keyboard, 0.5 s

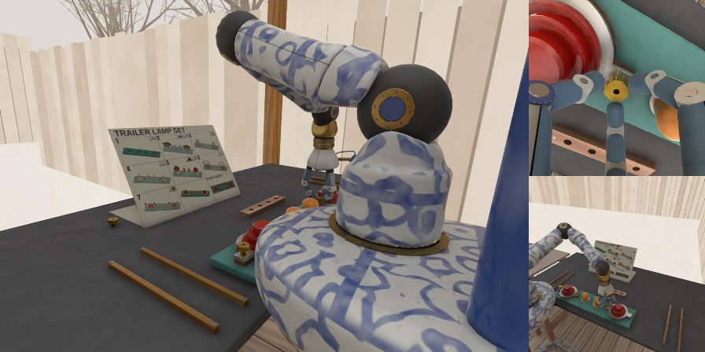R 183 252 819, 6 99 9, -60 10 -79, 27, tips 0 -22 146, 17 11 145, -20 10 146. Base. Camera 319, 1 23 97, 100 -3 0

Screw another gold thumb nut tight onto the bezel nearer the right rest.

> a1 r6 k3 q59 l5 z3 thumb 0 -1 1 index 3 1 1 middle 0 2 1
